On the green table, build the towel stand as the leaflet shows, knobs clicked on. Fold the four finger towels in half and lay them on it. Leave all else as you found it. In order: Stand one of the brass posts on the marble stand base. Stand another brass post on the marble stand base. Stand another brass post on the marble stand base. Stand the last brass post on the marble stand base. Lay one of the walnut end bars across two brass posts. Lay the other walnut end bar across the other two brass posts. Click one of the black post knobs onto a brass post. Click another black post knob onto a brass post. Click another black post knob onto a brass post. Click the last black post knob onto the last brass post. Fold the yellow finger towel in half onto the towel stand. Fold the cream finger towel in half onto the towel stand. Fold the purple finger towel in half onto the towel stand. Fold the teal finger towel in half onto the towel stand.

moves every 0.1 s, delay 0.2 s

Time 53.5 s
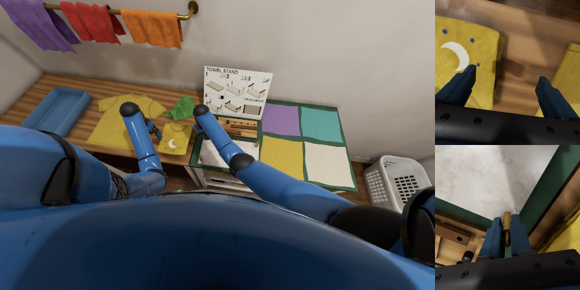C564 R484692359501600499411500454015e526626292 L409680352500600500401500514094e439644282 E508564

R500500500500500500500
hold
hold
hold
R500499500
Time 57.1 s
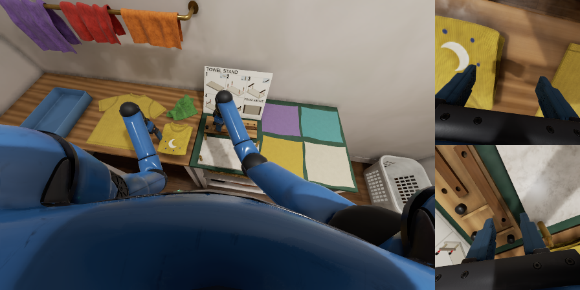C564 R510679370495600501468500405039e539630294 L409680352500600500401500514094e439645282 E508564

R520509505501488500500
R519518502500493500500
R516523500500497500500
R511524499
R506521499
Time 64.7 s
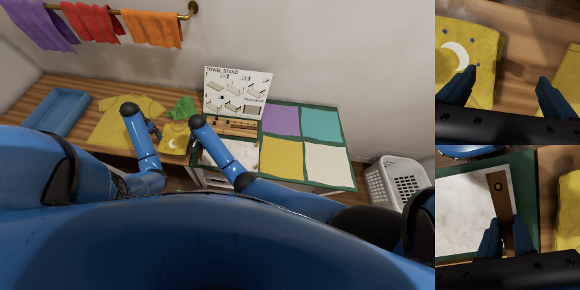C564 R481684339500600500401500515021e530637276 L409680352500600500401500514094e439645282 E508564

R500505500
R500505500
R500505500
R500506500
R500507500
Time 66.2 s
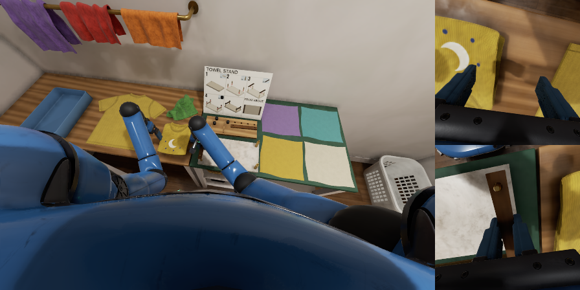C564 R481686339500600500401500515021e530637276 L409680352500600500401500514094e439645282 E508564

hold
hold
hold
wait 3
R500492499
R500483499
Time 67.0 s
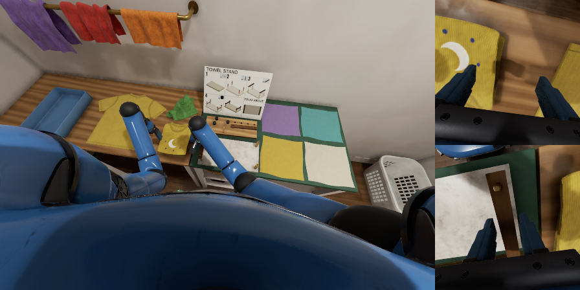C564 R481686339500600500401500515038e530637276 L409680352500600500401500514094e439645282 E508564

R500480500
R500481500
R500488500
hold
hold
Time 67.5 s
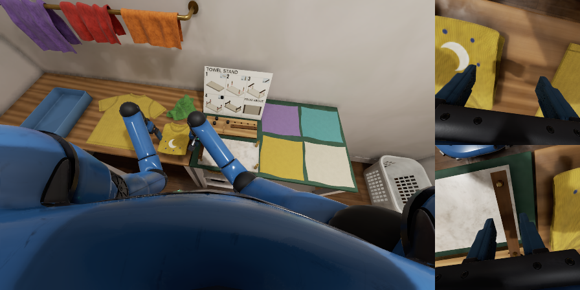C564 R481677339500600500401500515038e529637277 L409680352500600500401500514094e439645282 E508564

R502500501500499499500
R504500502500498500500
R507500505500496500500
R510500507500493500500
R514499509501490500500
R517500511501488500500
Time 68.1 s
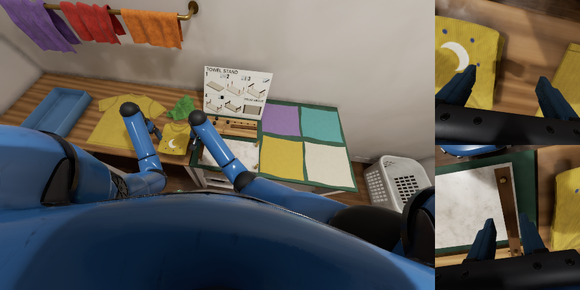C564 R483677340500600500401500510038e530636278 L409680352500600500401500514094e439645282 E508564

R521500514501486500500
R524500516501484501500
R526500517501483501500
R527500517501483500500
R526500517501482500500
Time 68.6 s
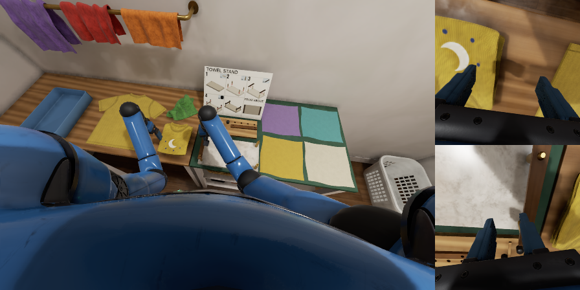C564 R496677349498600502402499480038e535637280 L409680352500600500401500514094e439645282 E508564

R526499518501482500500
R527499518501482500500
R527500518501482500500
R527500517502482500500
R527500517502482500500
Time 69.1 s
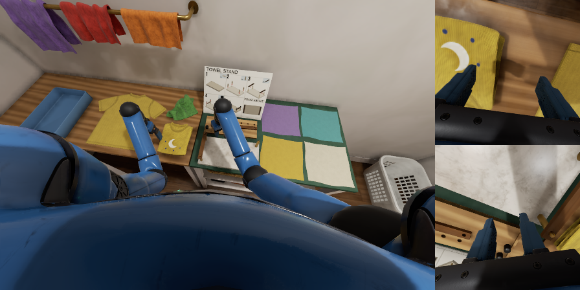C564 R510677358497600502413499451038e541636284 L409680352500600500401500514094e439645282 E508564

R526500517501482500500
R526499518501483500500
R526500517501483500500
R526502516501482501500
R526505516501482501500
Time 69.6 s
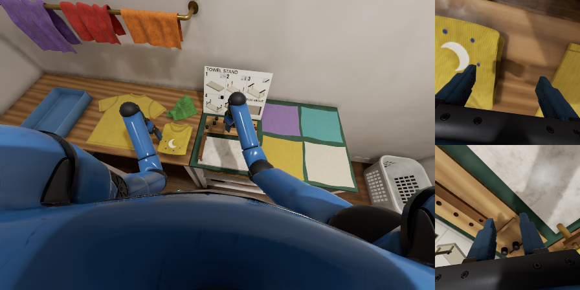C564 R525677368496600504435500424038e546634290 L409680352500600500401500514094e439645282 E508564

R526509514501482501500
R526511513501482501500
R526511513501482501500
R525511512501483501500
R523511511501484501500
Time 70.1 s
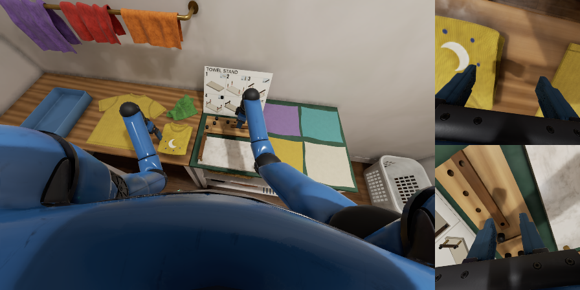C564 R539682376492600503465500406038e553630296 L409680352500600500401500514094e439645282 E508564

R516514508500488500500
R509517505500494500500
R504517502
R502515501501499500500
R500510500
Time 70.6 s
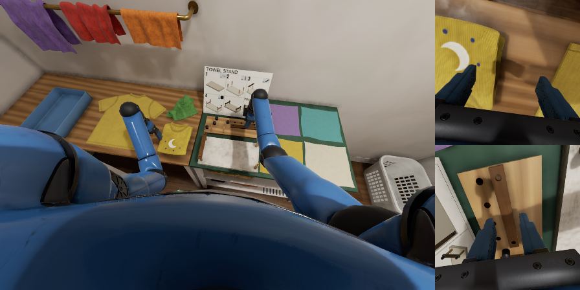C564 R548691380490600501487499401038e556627300 L409680352500600500401500514094e439645282 E508564

R500506499
R500503499
hold
hold
R500502500
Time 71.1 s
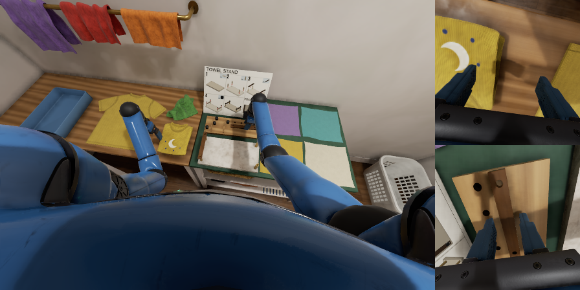C564 R548695380490600501487500401038e556627300 L409680352500600500401500514094e439645282 E508564

R500505500
R499506501500501500500
R499507500
R500507500
R500506500500500501500
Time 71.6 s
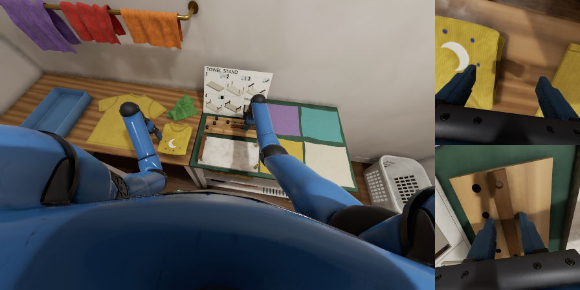C564 R548698381490600501486500401038e556626301 L409680352500600500401500514094e439645282 E508564

R500503500
hold
hold
R500501499500500500462
hold
hold
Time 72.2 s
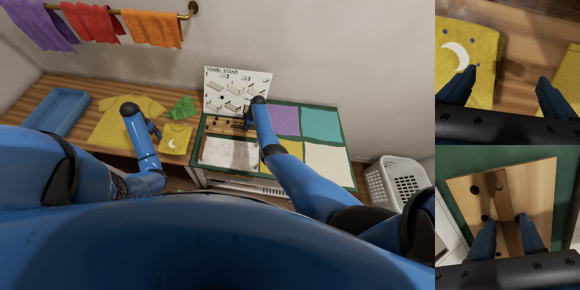C564 R548699381489599502486500401038e556626301 L409680352500600500401500514094e439644282 E508564

hold
hold
hold
hold
hold
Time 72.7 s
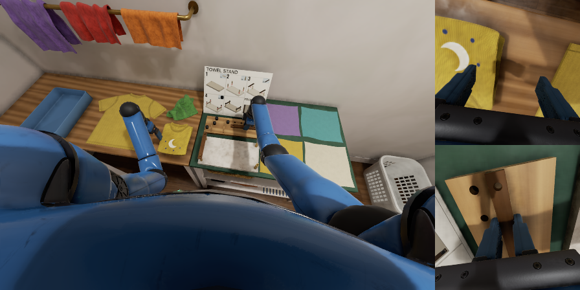C564 R548699381490599501486500401021e556626301 L409680352500600500401500514094e439645282 E508564

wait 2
R500499500
R500496500
R500490500
R500485500
R500480498500501500500
R499476496500503500500
